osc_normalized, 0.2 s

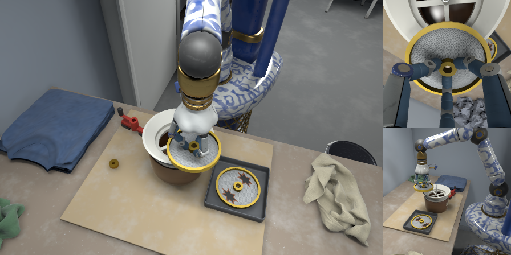R 488 218 1017, 0 0 -100, -52 86 0, 21, tips 0 -18 145, 17 10 145, -15 9 145. Base. Camera 789 416 1507, -53 -37 -76, -60 80 4

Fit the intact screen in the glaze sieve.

[-0.127, -0.232, 0.107, 0.000, 0.000, 0.000, 0.92, 0.000, 0.000, 0.000, 0.000, 0.000, 0.000, 0.000, 0.000, 0.000, 0.000, 0.000, 0.000]
